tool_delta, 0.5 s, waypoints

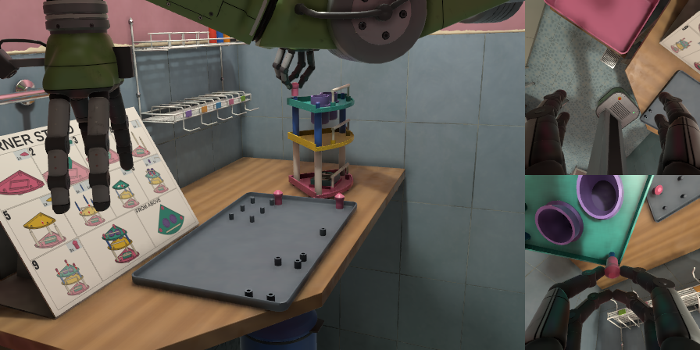R 72 123 1363, -17 96 24, -82 0 -57, 18, tips 19 -17 146, 18 17 146, -18 7 142, -18 -8 142. L -182 140 517, 0 100 0, -10 0 99, 126, tips 18 74 147, 18 -74 147, -18 -74 147, -18 74 147. Base. Camera 409, -1 27 96, 100 4 0

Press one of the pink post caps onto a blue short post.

R505500517500500500485t500508497i500489495m500498499r500501499 L500500500500500500500 B500500500
